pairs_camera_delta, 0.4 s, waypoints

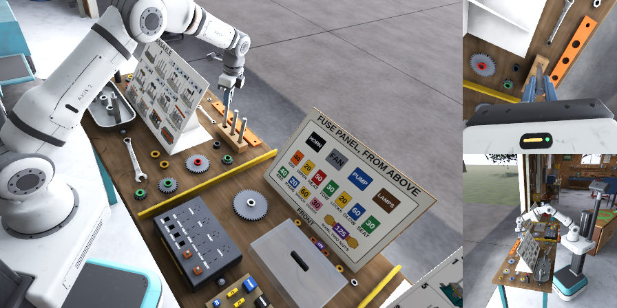R -14 -197 1050, -13 69 71, 40 -62 67, 15. Base. Camera 774, 13 -69 -71

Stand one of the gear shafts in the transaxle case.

position x=-55 y=-134 z=-63 rotation rx=+1.3 ry=-4.9 rz=-5.2 grip=-15 | base forward=+0 left=+0 turn_left=+0.0
